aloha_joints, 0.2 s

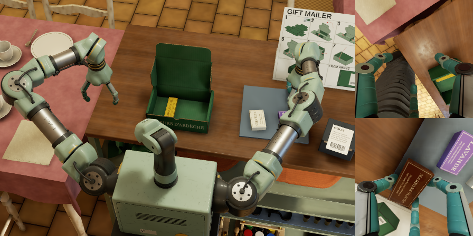R joints 103 31 -124 41 -91 97 60, 645 -390 45, 0 0 -100, -9 100 0, 61, tips 0 -45 147, 27 21 145, -29 21 146. L joints 137 54 -126 108 -97 104 12, 436 319 173, 0 -1 -100, 100 0 0, 99, tips 0 58 147, 50 -29 147, -50 -29 147. Torso joints 292. Base. Camera -684 -191 1555, 60 13 -79, 18 -98 -3
[2.390, 0.941, -2.198, 1.888, -1.692, 1.817, 0.215, 0.70, 0.000, 0.058, 0.147, 0.050, -0.029, 0.147, -0.050, -0.029, 0.147, 1.800, 0.546, -2.170, 0.722, -1.591, 1.692, 1.045, 0.43, 0.000, -0.045, 0.147, 0.027, 0.021, 0.145, -0.029, 0.021, 0.146, 0.292, 0.000, 0.000, 0.000]

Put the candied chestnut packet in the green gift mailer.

[2.391, 0.942, -2.198, 1.889, -1.692, 1.817, 0.216, 0.70, 0.000, 0.058, 0.147, 0.050, -0.029, 0.147, -0.050, -0.028, 0.147, 1.930, 0.611, -2.169, 1.027, -1.628, 1.686, 1.274, 0.33, 0.000, -0.029, 0.144, 0.025, 0.008, 0.143, -0.027, 0.010, 0.144, 0.292, 0.000, 0.000, 0.000]
